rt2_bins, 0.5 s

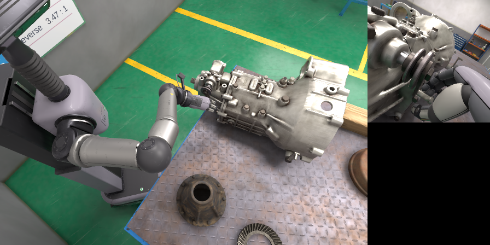R 541 -19 180, 43 21 -88, 78 -59 23, 25, tips 13 19 105, 18 57 105, 3 56 105, -10 57 102. Camera 386 -454 908, 4 46 -89, 98 -21 -6

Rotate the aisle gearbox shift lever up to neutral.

0 129 128 127 128 128 128 231 128 134 128 128 123 128 128 122 128 128 121 128
